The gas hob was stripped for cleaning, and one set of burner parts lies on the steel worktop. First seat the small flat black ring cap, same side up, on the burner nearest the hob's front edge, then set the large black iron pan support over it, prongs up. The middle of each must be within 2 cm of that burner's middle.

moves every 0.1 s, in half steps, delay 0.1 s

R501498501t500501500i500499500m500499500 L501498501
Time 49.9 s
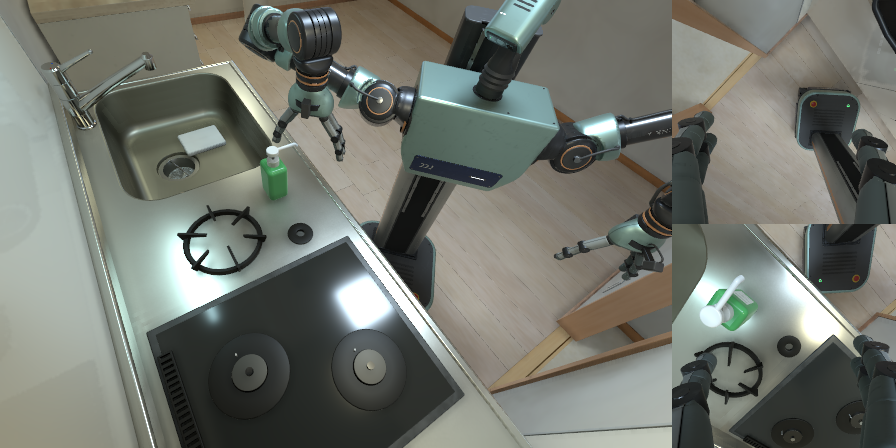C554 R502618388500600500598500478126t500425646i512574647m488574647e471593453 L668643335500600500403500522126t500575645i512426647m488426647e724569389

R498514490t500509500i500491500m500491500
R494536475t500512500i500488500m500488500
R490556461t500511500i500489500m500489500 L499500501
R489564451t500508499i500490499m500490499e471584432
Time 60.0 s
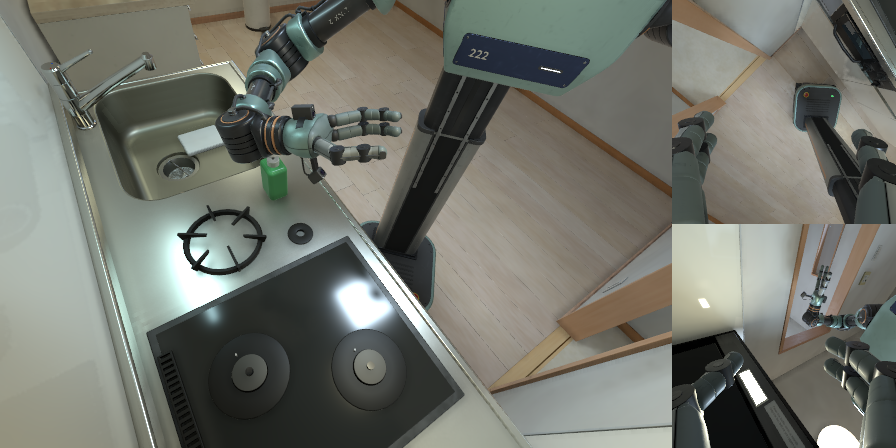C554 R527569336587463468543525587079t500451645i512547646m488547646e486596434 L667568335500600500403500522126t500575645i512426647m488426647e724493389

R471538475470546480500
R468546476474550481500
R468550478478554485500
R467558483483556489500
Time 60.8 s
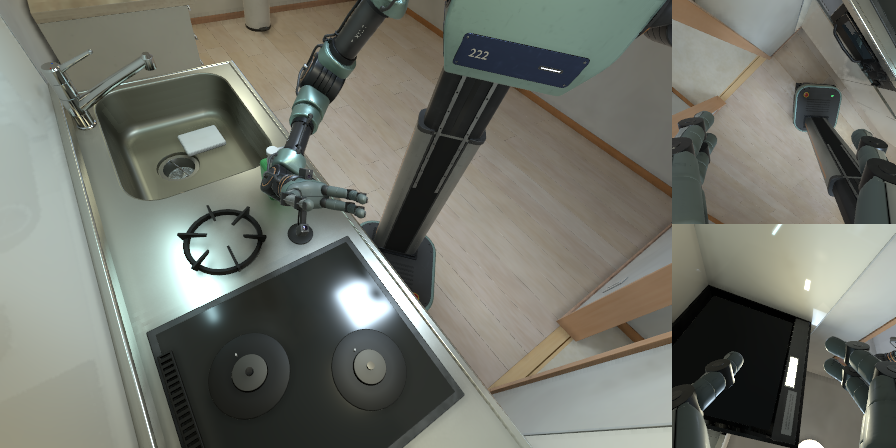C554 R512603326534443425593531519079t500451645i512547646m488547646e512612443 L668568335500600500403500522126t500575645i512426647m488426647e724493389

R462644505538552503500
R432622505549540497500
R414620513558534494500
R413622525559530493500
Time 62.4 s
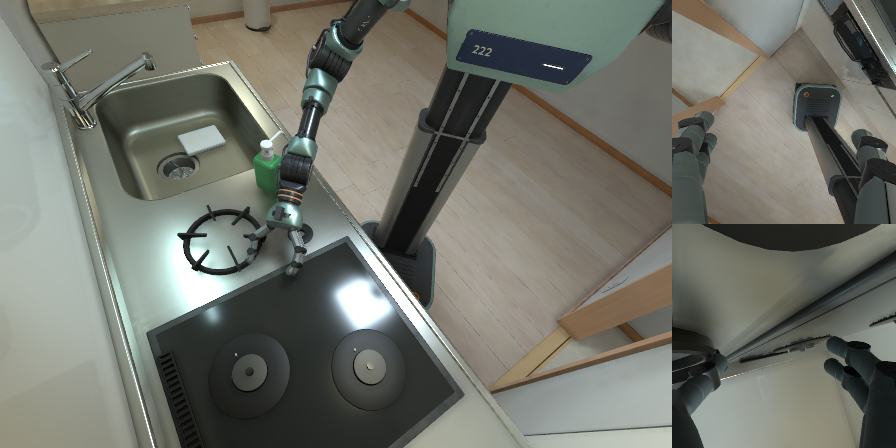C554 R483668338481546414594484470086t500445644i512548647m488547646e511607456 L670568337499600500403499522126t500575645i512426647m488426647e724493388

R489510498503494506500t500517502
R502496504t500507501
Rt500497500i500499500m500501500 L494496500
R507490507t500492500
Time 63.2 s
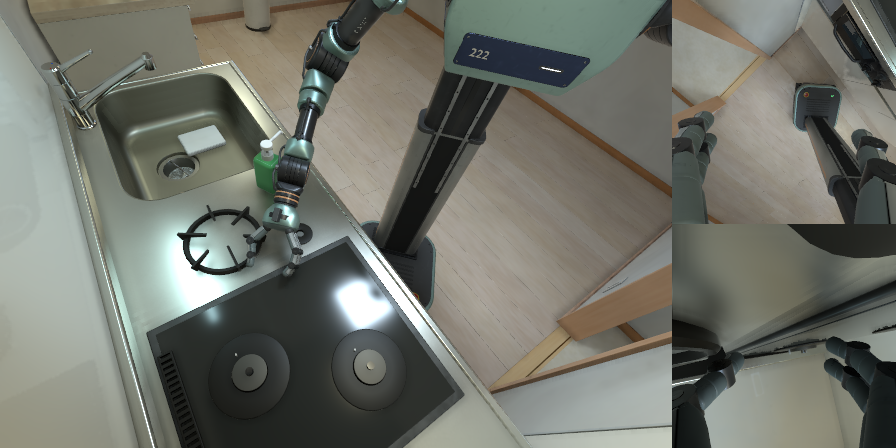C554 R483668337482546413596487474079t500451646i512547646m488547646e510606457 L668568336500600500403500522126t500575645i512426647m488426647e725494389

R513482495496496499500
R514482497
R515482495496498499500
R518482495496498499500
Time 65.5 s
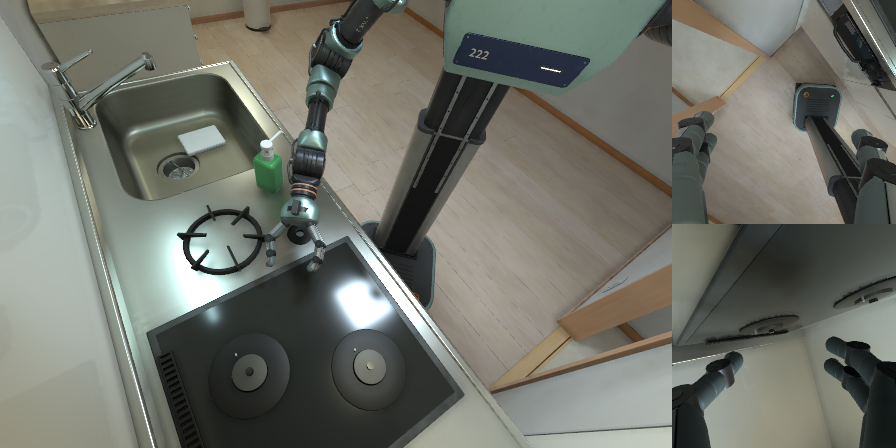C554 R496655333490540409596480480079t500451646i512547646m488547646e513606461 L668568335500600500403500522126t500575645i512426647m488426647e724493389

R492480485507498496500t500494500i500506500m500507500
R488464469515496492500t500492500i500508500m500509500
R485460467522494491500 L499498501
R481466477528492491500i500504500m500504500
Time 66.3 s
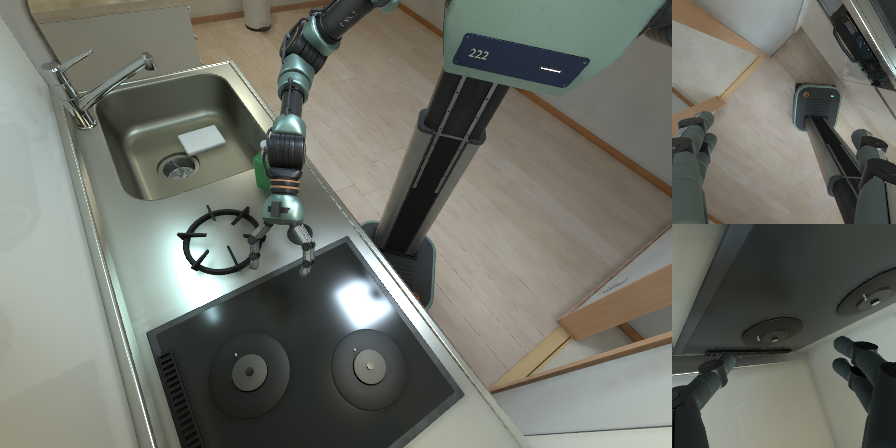C554 R488648328500567426595478479095t500444646i512555646m488556647e491596450 L667568335500600500403500522126t500575645i512426647m488426647e724493389

R439512541535504500500
R435514546535508500500
R434512550533508500500
R434510556533508500500
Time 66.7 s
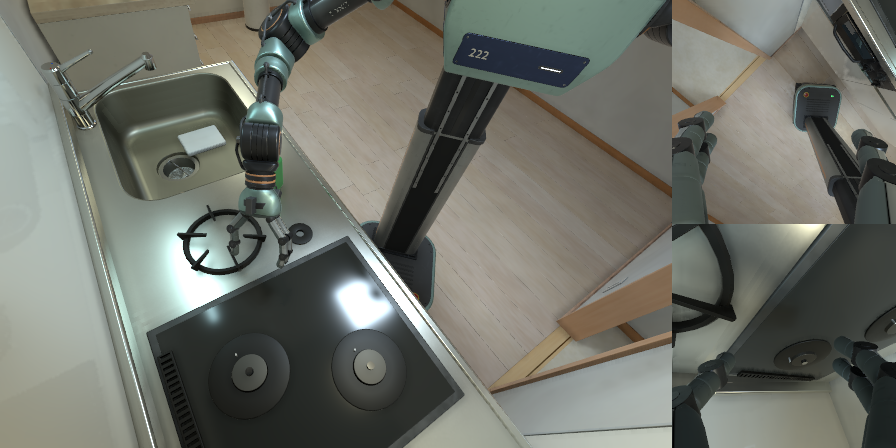C554 R475651337498584446594484471095t500444646i512555646m488556647e481586447 L667568335500600500403500522126t500575645i512426647m488426647e724493389

R438508560534510499500
R443504564534510499500
R450502565534510499500
R458502568534510499500
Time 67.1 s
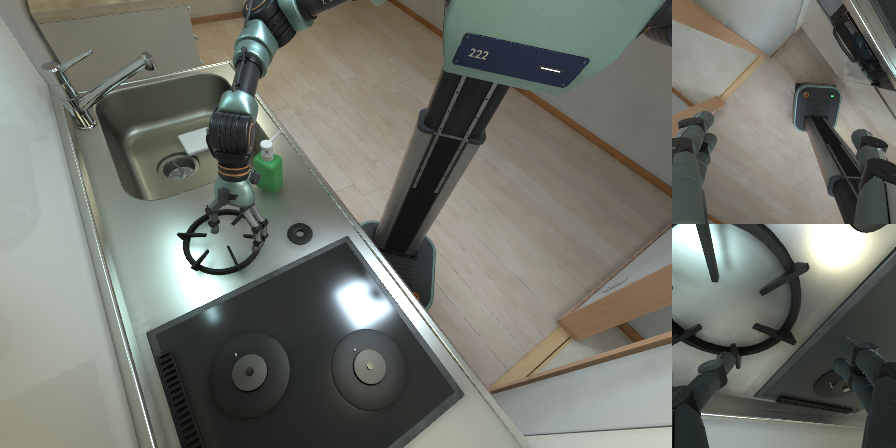C554 R461653351495595469592492462095t500444646i512555646m488556647e475577445 L667568335500600500403500522126t500575645i512426647m488426647e724493389

R470500570534510496500
R482502571534510493500
R497502574534508490500
R508504573534506488500
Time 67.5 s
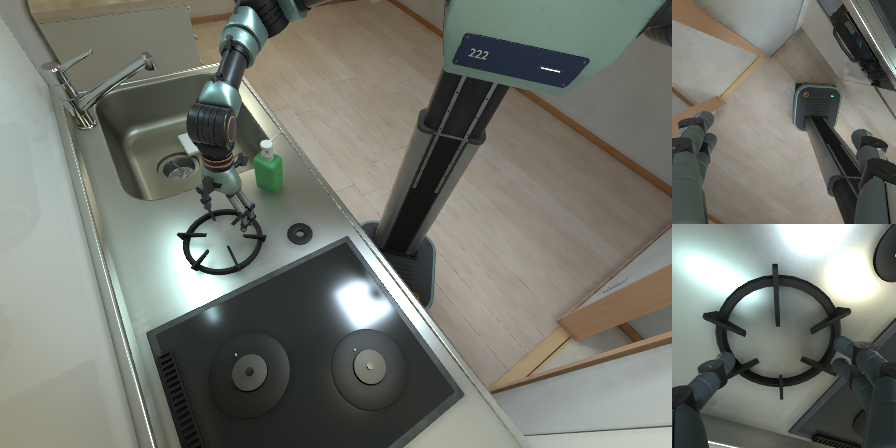C554 R455654366498600494589499454095t500444646i512555646m488556647e473573445 L667568335500600500403500522126t500575645i512426647m488426647e724493389

R522504573532504486500
R532504571531502485500
R536502567529500484500
R536502558526498484500
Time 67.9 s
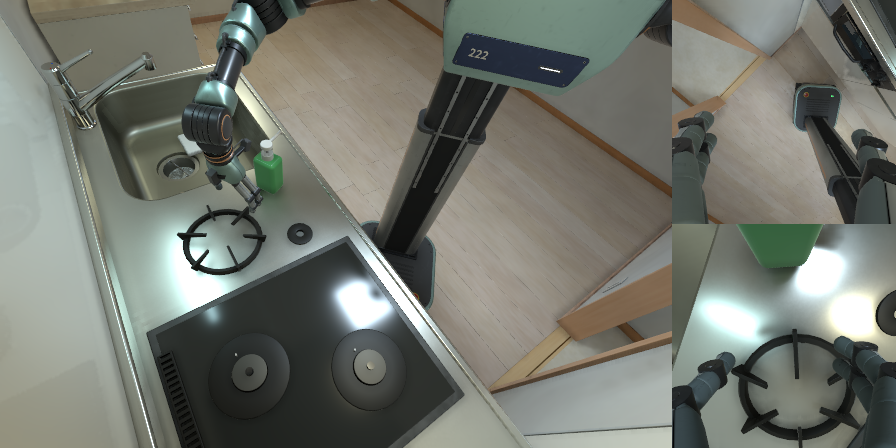C554 R460656382509598517588501452095t500444646i512555646m488556647e473573446 L667568335500600500403500522126t500575645i512426647m488426647e724493389

R531500546521498487500
R524498533517500491500
R515498519510500495500
hold
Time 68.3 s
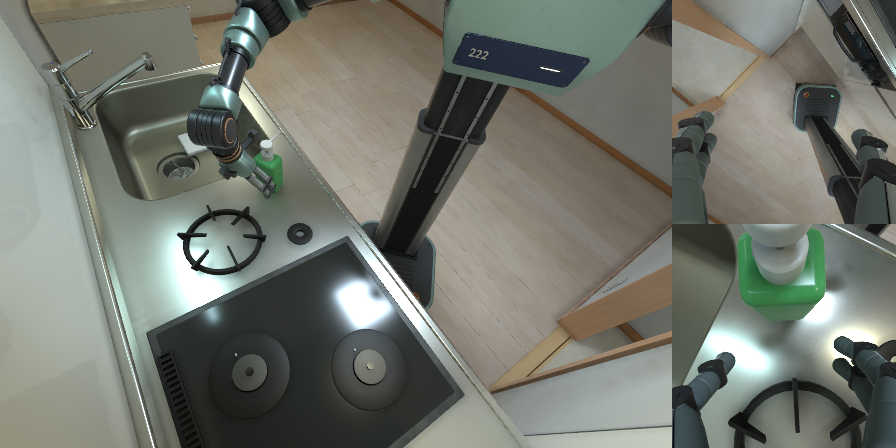C554 R467656391517593531588500453095t500444646i512555646m488556647e474575446 L667568335500600500403500522126t500575645i512426647m488426647e724493389

hold
hold
R508498518507500496500t500508500i500491500m500492500
R517496535514500491500i500489500m500488500
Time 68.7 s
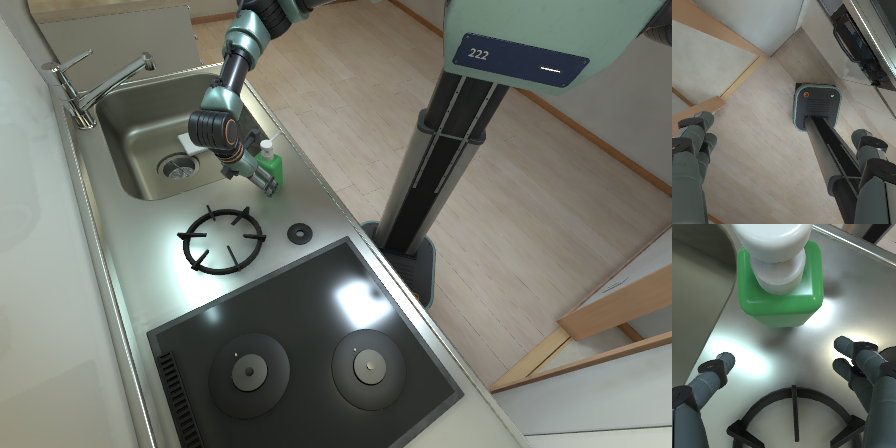C554 R467656393518592534588500453093t500445646i512554646m488555647e474576446 L667568335500600500403500522126t500575645i512426647m488426647e724493389

R522496540518500490500t500506500i500495500
R522494540520500491500t500501500i500495500m500495500
R518494536517500491500m500498500
R517494532517500491500t500501500
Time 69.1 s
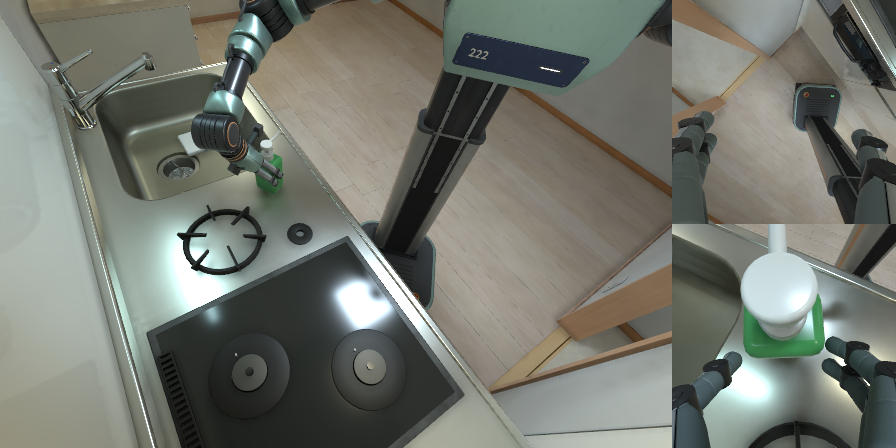C554 R472655401525586545588500453078t500450646i512546646m488545647e476577447 L667568335500600500403500522126t500575645i512426647m488426647e724493389

R515494525514500494500t500503500
R510494518510500495500t500501500
R506496511t500505500i500495500m500496500
Rt500503500i500499500m500499500
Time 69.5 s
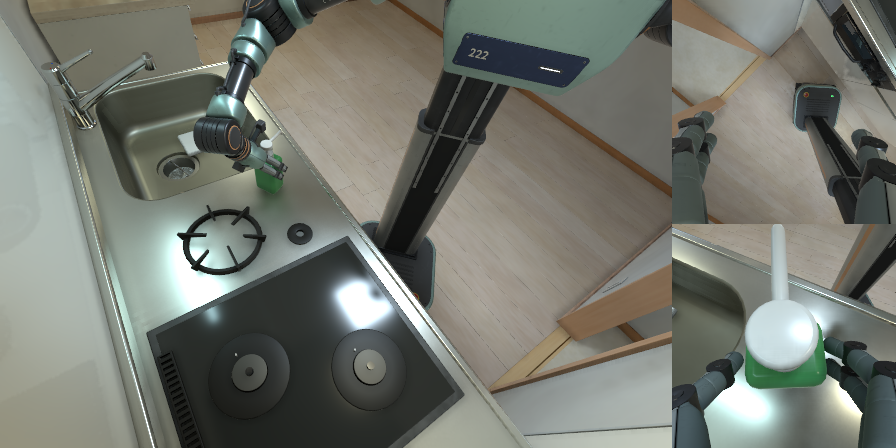C554 R474654405528581552588500453075t500452646i512544646m488544647e477579447 L667568335500600500403500522126t500575645i512426647m488426647e724493389

Rt500505500i500497500m500496500
Rt500501500i500502500m500501500
Rt500503500i500496500m500496500
Rt500504500i500495500m500495500
Rt500505500
Rt500505500i500501500m500501500
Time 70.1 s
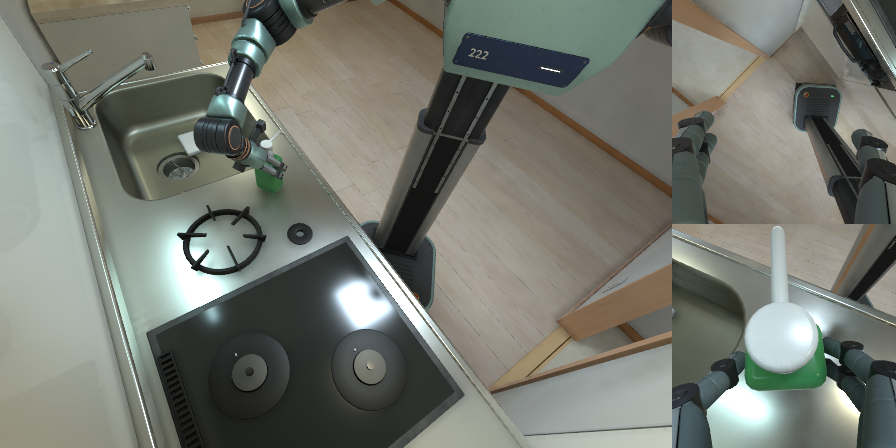C554 R474654405528581552588500453065t500458646i512540647m488540647e477579447 L667568335500600500403500522126t500575645i512426647m488426647e724493389

Rt500501500i500499500m500499500
Rt500504500i500496500m500496500
Rt500507499i500493499m500492499
Rt500509498i500492499m500492499
Rt500509498i500492499m500491499
hold
Rt500510499
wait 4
R504498501
hold
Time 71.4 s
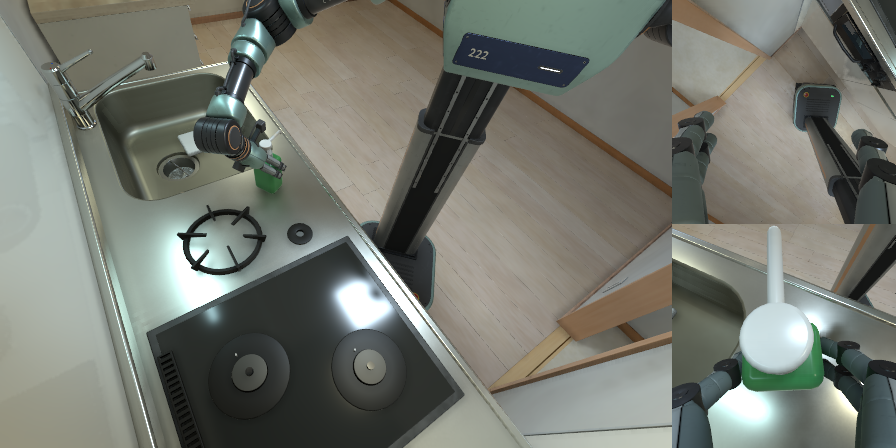C554 R474654405528581552588500453062t500459645i512538646m488538647e477579447 L667568335500600500403500522126t500575645i512426647m488426647e724493389

hold
hold
R501496501500506500500
R500496503500514500500
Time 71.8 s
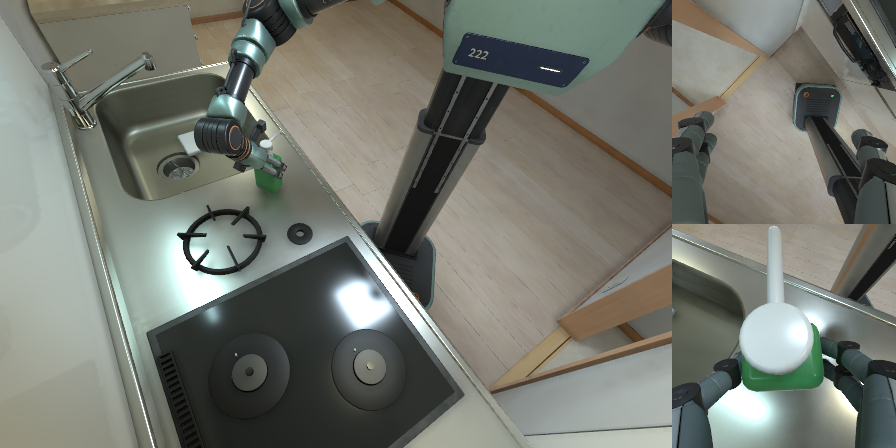C554 R474654405529581551587500451062t500460645i512538646m488538647e477579447 L667568335500600500403500522126t500575645i512426647m488426647e724493389

R499496504500522500500
R499496504500528500500
R500496503500530500500
R499496504500532500500
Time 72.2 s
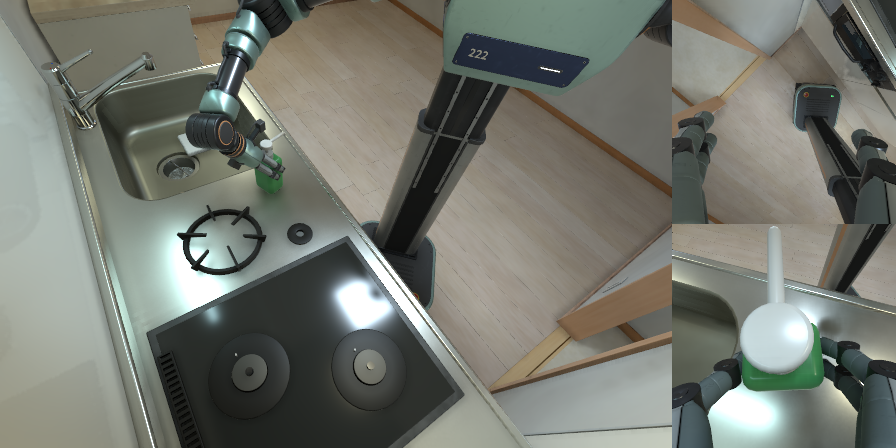C554 R474654405538581545576500435062t500460645i512538646m488538647e474574448 L667568335500600500403500522126t500575645i512426647m488426647e724493389

R497496503500532500500
R499496501500530500500
R500496503500526500500
R502496504499520501500
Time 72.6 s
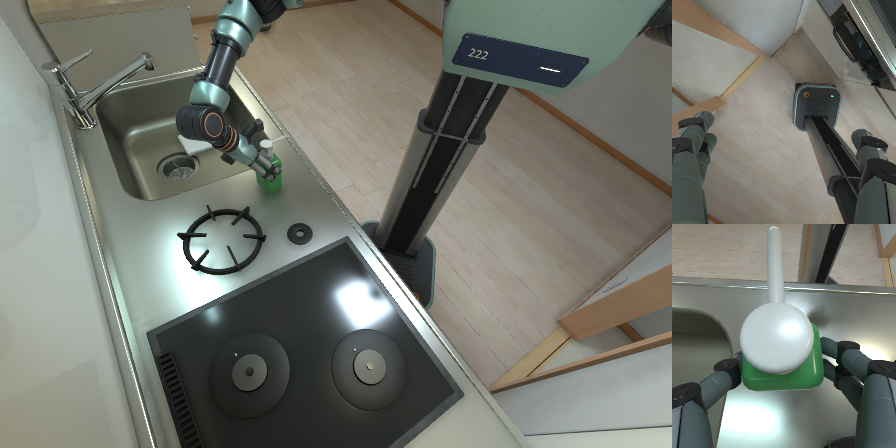C554 R474654406547581535560500420062t500460645i512538646m488538647e471566449 L667568335500600500403500522126t500575645i512426647m488426647e724493389

R500496503499514501500
R501496501500510500500
hold
R501496501500502500500
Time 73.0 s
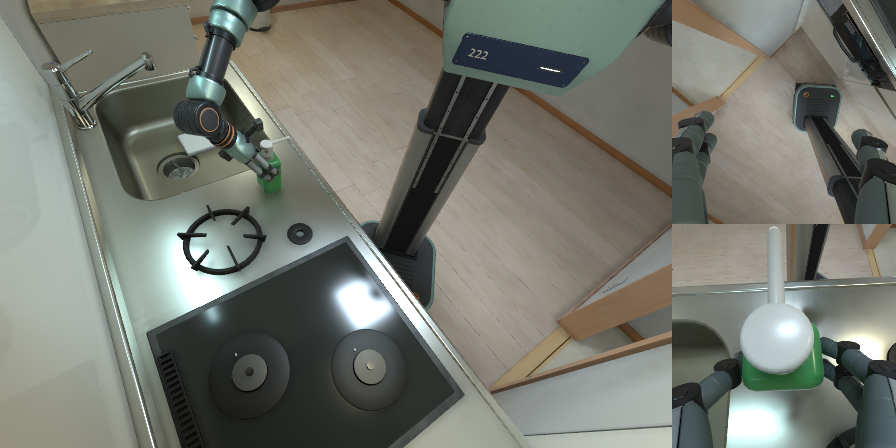C554 R474654406550581531553500415062t500460645i512538646m488538647e470562448 L667568335500600500403500522126t500575645i512426647m488426647e724493389

hold
hold
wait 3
R502496504
hold
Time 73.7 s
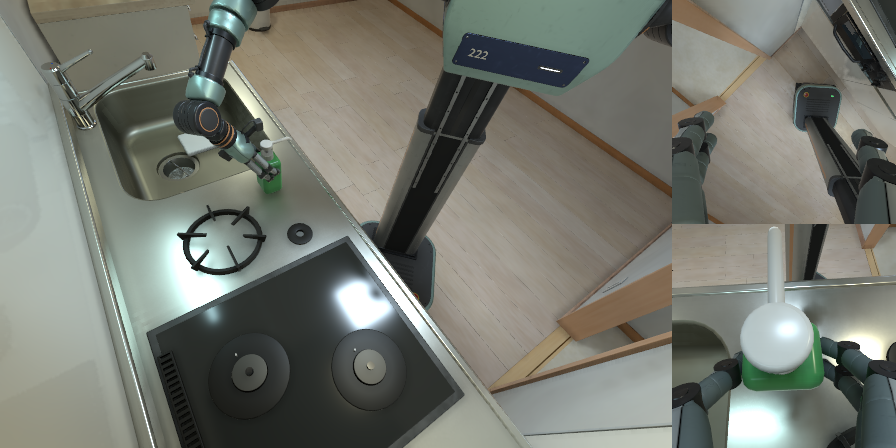C554 R474654406550581531553500415062t500460645i512538646m488538647e469561448 L667568335500600500403500522126t500575645i512426647m488426647e724493389

R501496501
hold
Rt500507499i500495499m500494499
Rt500502500i500498500m500498500
Rt500499500i500501500m500501500
Rt500498500i500502500m500502500
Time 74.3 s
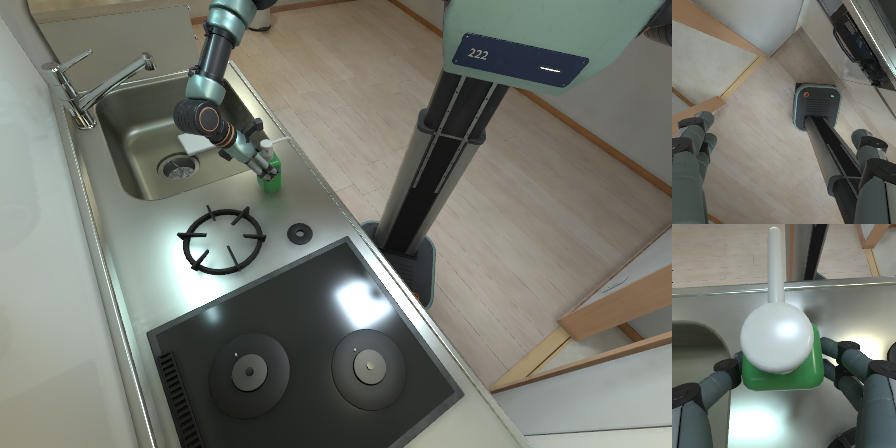C554 R474654406550581531553500415063t500459645i512539646m488539647e469561448 L667568335500600500403500522126t500575645i512426647m488426647e724493389

R501496501t500497500i500504500m500504500
Rt500496500i500505500m500505500
Rt500493500i500507500m500507500
Rt500495500
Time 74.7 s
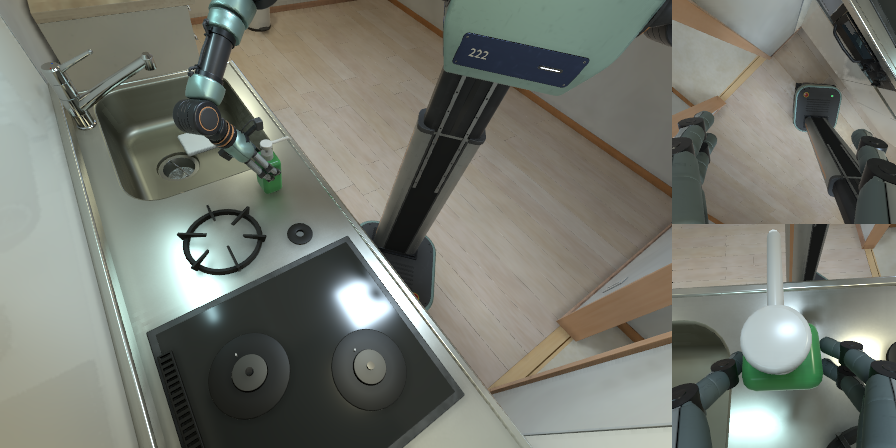C554 R474654406550581531553500415071t500455646i512543646m488543647e469561448 L667568335500600500403500522126t500575645i512426647m488426647e724493389

Rm500504500
hold
hold
hold
R497498500
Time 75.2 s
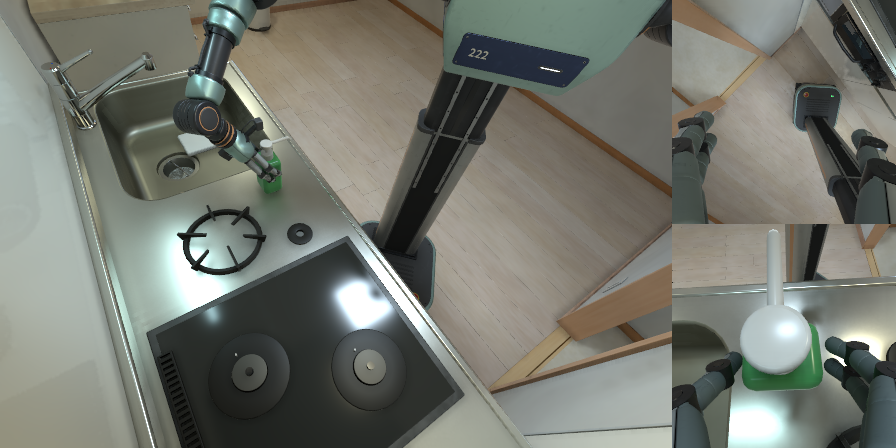C554 R474654406550581531553500415079t500451646i512547646m488547647e469561448 L667568335500600500403500522126t500575645i512426647m488426647e724493389

R484502491497500506500
R468504481492500512500
R457506470488498519500
R451506462485492522500
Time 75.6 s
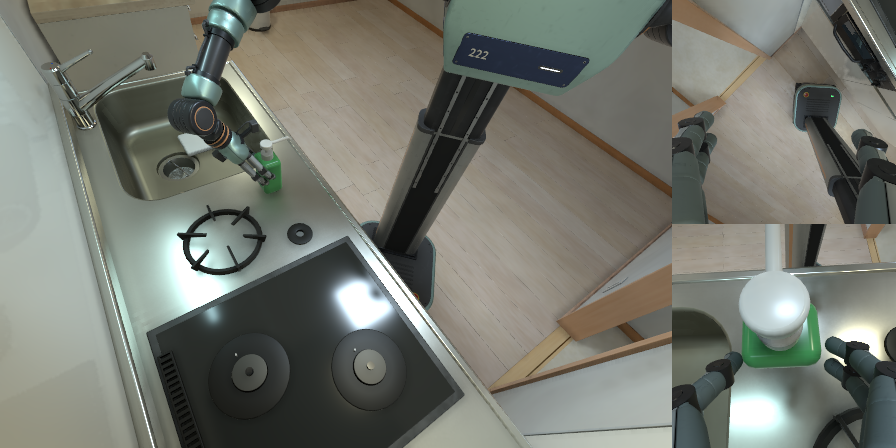C554 R467655401543586527554500416079t500451646i512547646m488547647e470563448 L667568335500600500403500522126t500575645i512426647m488426647e724493389

R456504456484486523500
R469502454484480523500
R487500452484476520500
R503498453486474517500
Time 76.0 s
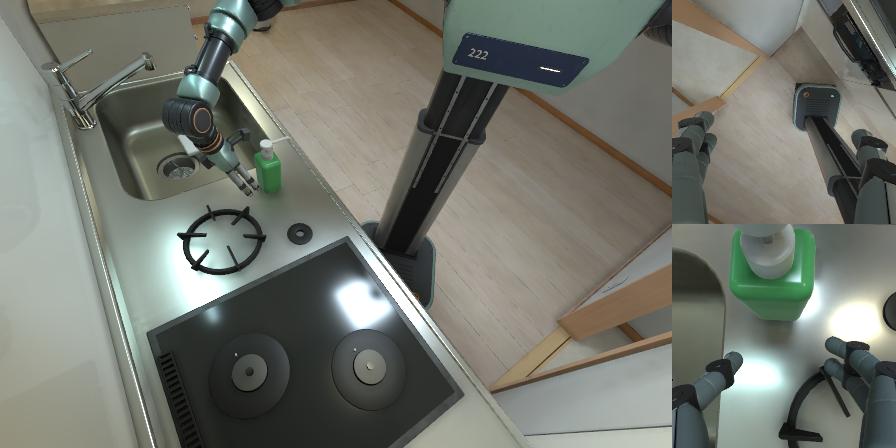C554 R460656391525595521565500424079t500451646i512547646m488547647e471567446 L667568335500600500403500522126t500575645i512426647m488426647e724493389

R517498456486470515500
R530498454485468513500
R541498456486470512500
R551500460488470510500
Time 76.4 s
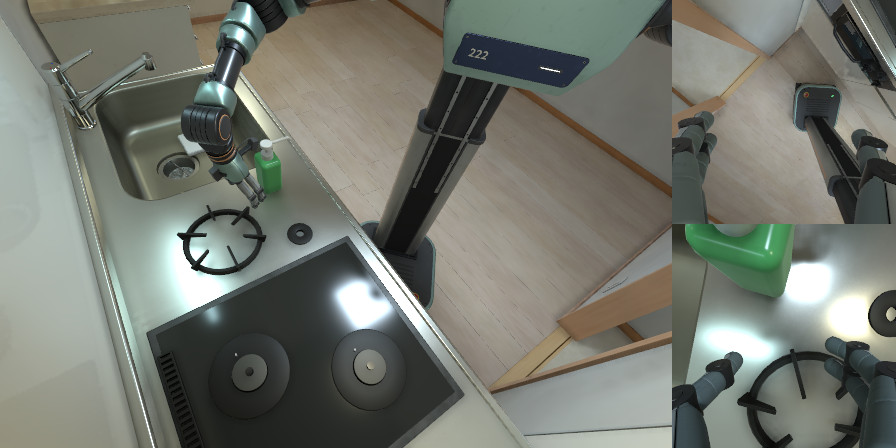C554 R465656381511598515580500441079t500451646i512547646m488547647e473574446 L667568335500600500403500522126t500575645i512426647m488426647e724493389

R561502461486468509500
R568504463485468508500
R578512466485468505500
R587518469486468503500
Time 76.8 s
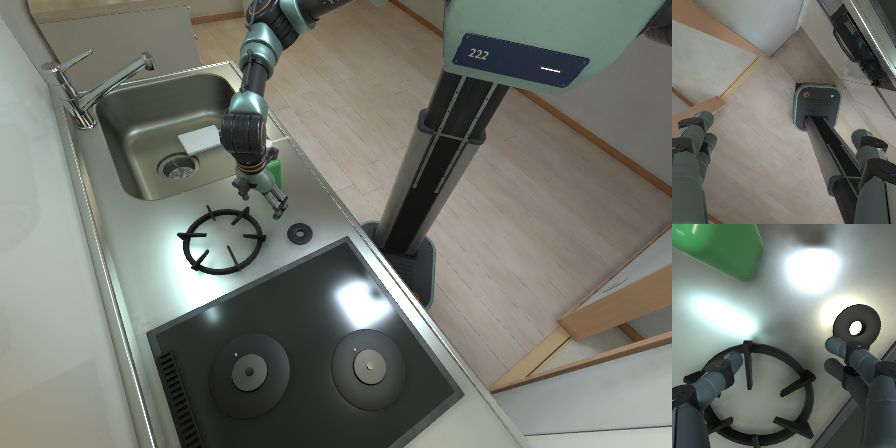C554 R479658372503600506592500462079t500451646i512547646m488547647e481586447 L667568335500600500403500522126t500575645i512426647m488426647e724493389

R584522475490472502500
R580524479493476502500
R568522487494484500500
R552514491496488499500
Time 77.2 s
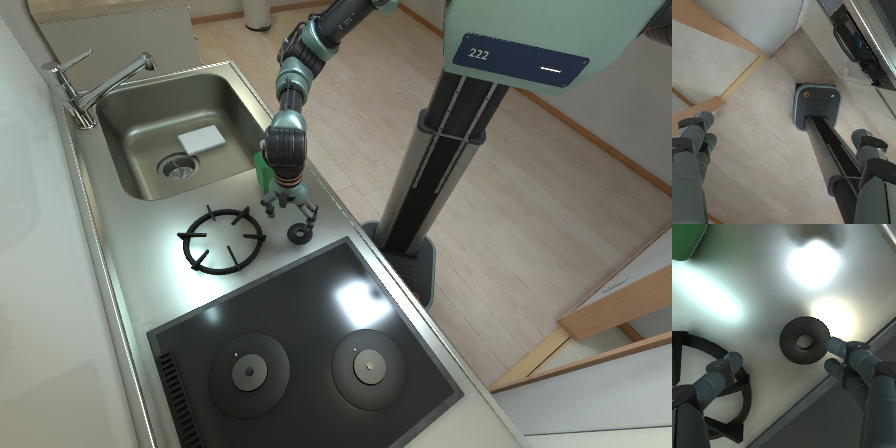C554 R496663367501600500598499479079t500451646i512547646m488547647e498603446 L668568335500600500403500522126t500575645i512426647m488426647e724493389

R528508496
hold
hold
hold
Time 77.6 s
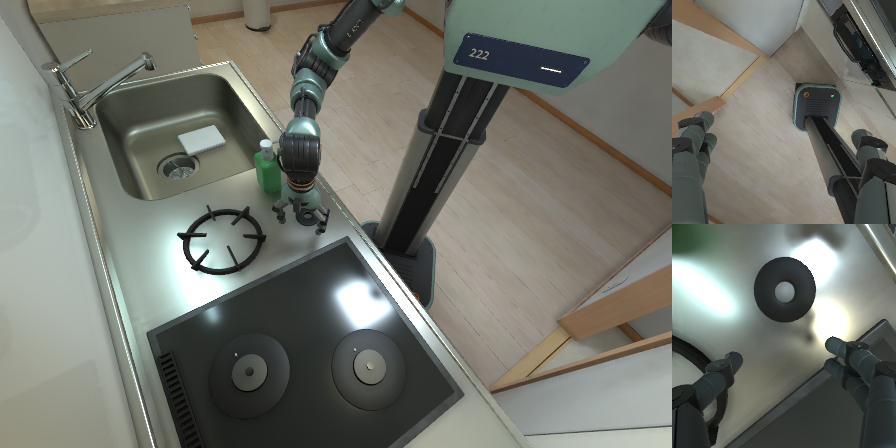C554 R500664366501600500598499482079t500451646i512547646m488547647e502606446 L668568335500600500403500522126t500575645i512426647m488426647e724493389

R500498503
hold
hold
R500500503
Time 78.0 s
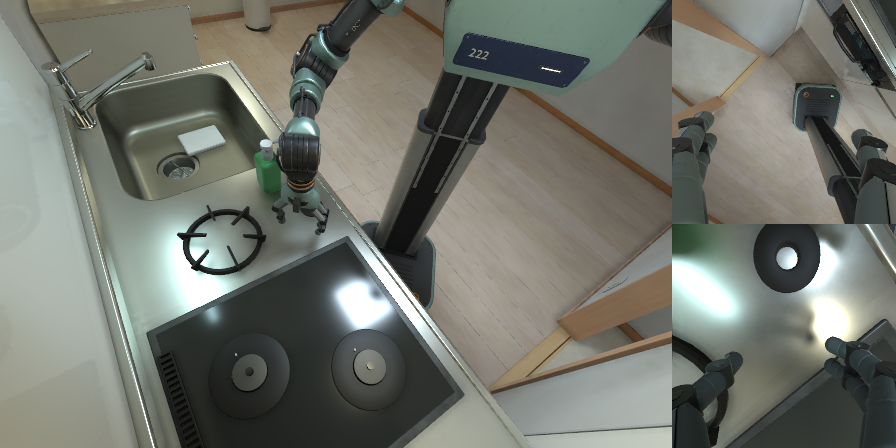C554 R499664366502600500598498482079t500451646i512547646m488547647e502606446 L668568335500600500403500522126t500575645i512426647m488426647e724493389

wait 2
R500500503
hold
R503498514
R508498532
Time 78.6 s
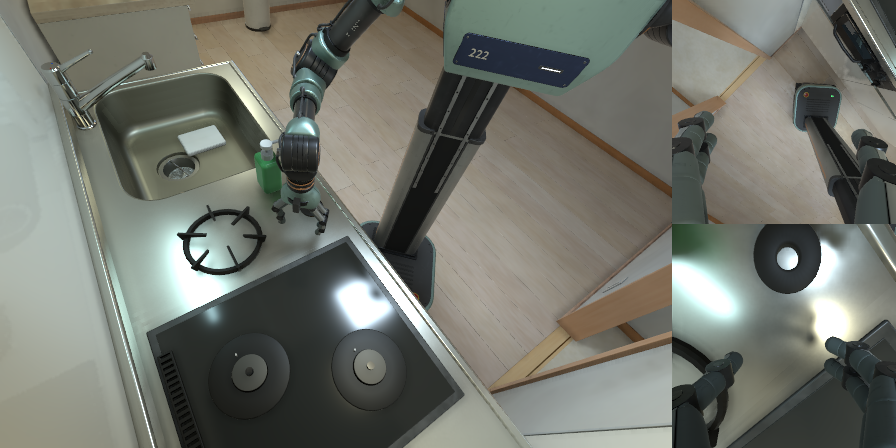C554 R500664367502600500598498482079t500451646i512547646m488547647e502605447 L668568335500600500403500522126t500575645i512426647m488426647e724493389

R513498551
R516500565
R518500566
R516500562500500500500
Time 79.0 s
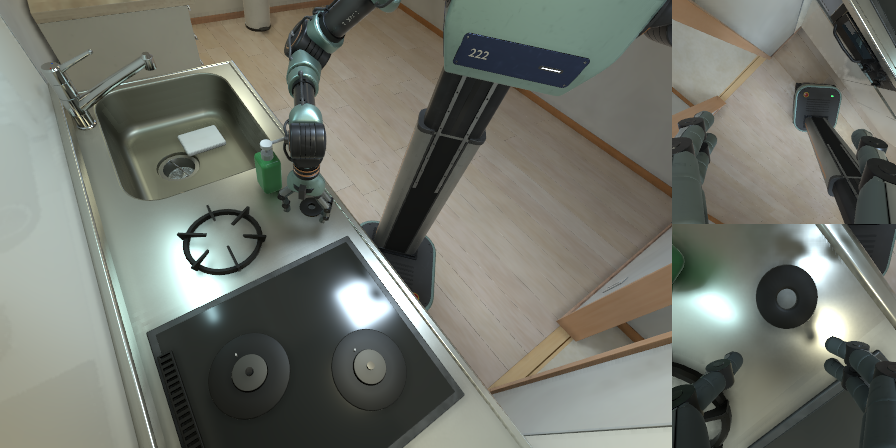C554 R503664379501600499598499482079t500451646i512547646m488547647e496596458 L667568336500600500403500522126t500575645i512426647m488426647e724493389

R513498553
R513498542
R509500528500500500500
hold
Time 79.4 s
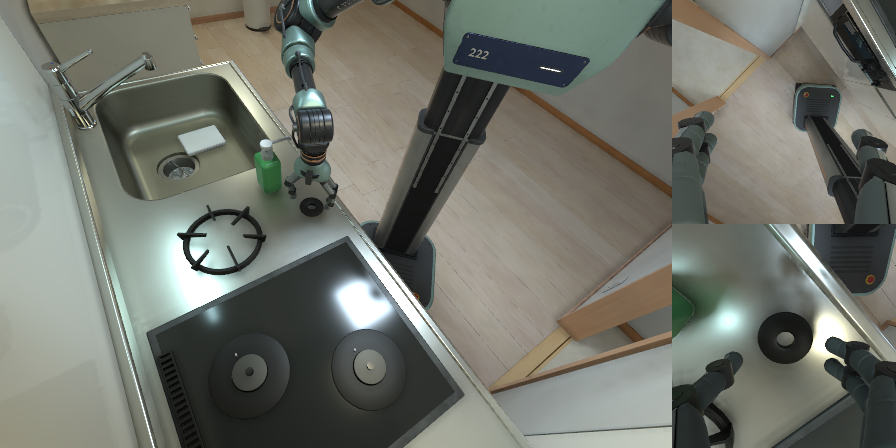C554 R505664388501600500598499482079t500451646i512547646m488547647e491587465 L667568335500600500403500522126t500575645i512426647m488426647e724493389

hold
hold
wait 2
R499498501
hold
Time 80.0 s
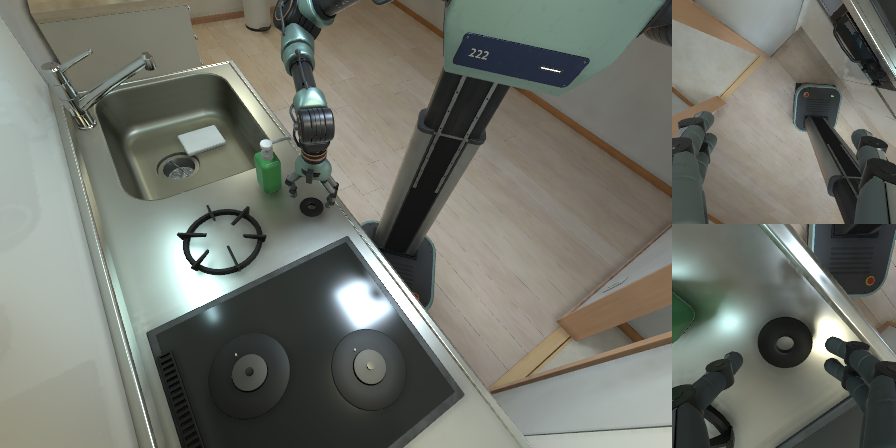C554 R505664389501600500598499482079t500451646i512547646m488547647e490586465 L668568335500600500403500522126t500575645i512426647m488426647e724493389

R499500501
hold
hold
R501510501500498500500t500505500i500495500m500496500
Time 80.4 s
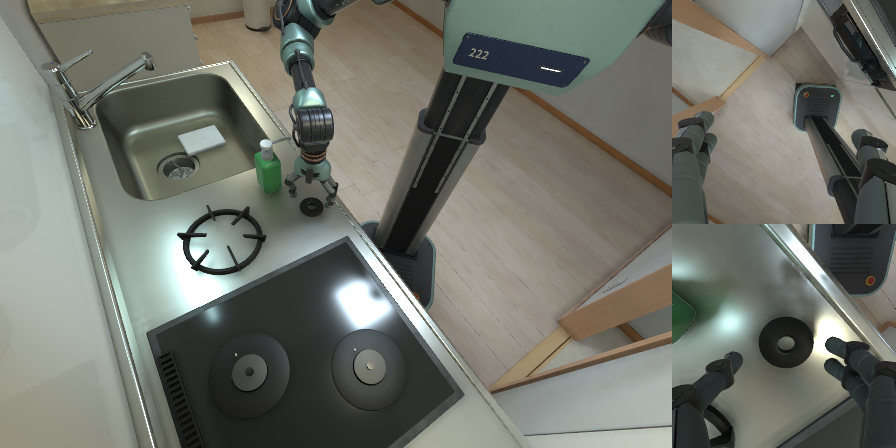C554 R505665389501600500598499482079t500451646i512547646m488547647e490586465 L667568335500600500403500522126t500575645i512426647m488426647e724493389

R503524503t500506500m500495500
R504532501500498500500i500495500
R503532503t500504500i500495500m500495500
R500526503500498500500t500504500i500495500m500495500
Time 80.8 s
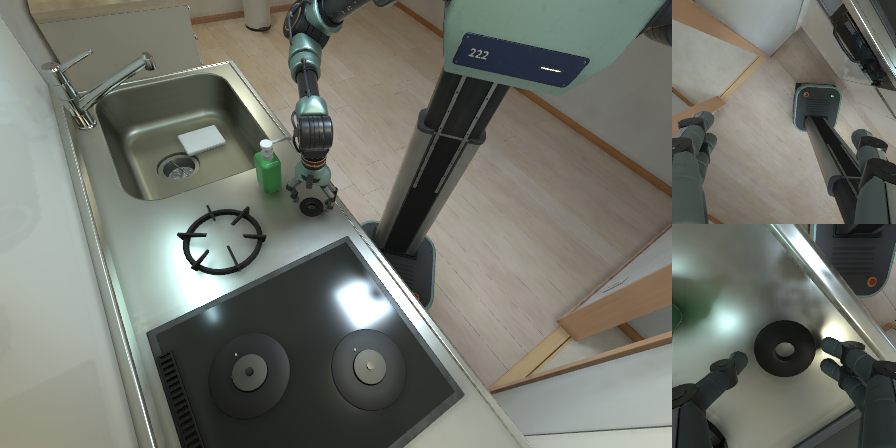C554 R506671389501600500599499483068t500457646i512542646m488543647e498593466 L668568335500600500403500522126t500575645i512426647m488426647e724493389

R500516500t500504500i500495500m500495500
R500508500t500505500i500495500m500495500
Rt500505500i500495500m500495500
Ri500495500
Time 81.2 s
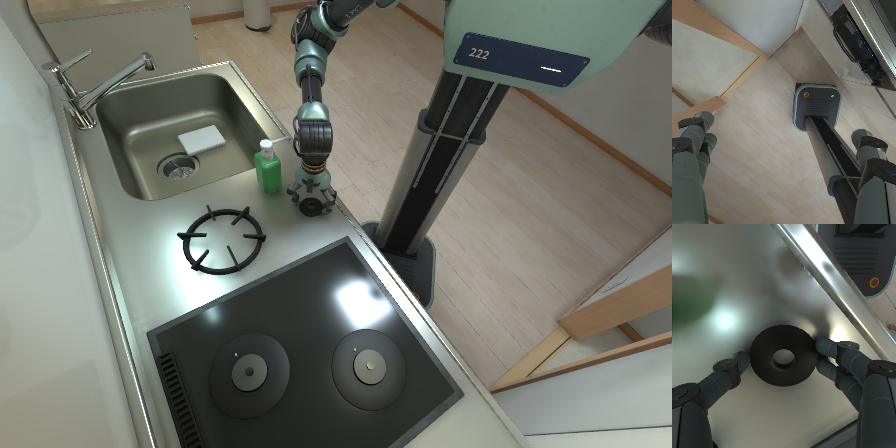C554 R506673389501600500599499484062t500459646i512537646m488539647e501595466 L668568336500600500403500522126t500575645i512426647m488426647e724493389

Rt500500499i500500501m500495500
R499506501t500499500m500495500
R497508503i500501500m500495500
R497510503m500495500
Rt500503500i500498500m500498500
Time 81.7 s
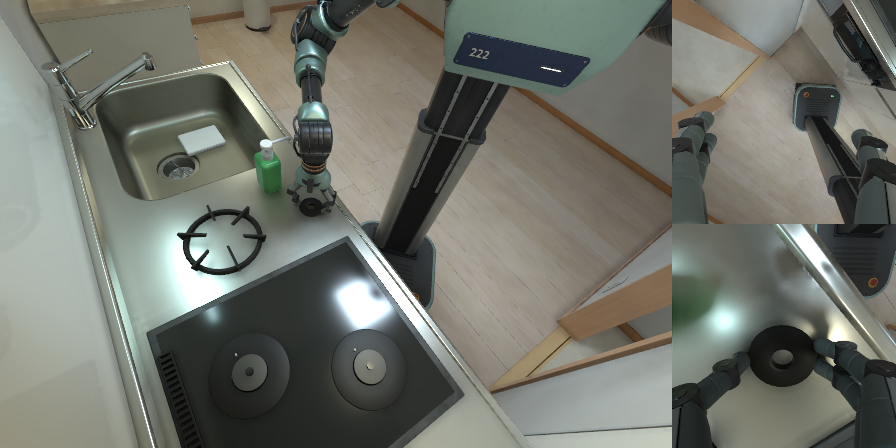C554 R506673388501600499599499484060t500459645i512536646m488536646e501595466 L668568336500600500403500522126t500575645i512426647m488426647e724493389

Rt500509499i500493499m500494499
Rt500516498i500489499m500490499
Rt500518497i500487498m500488498
R497510503m500488498
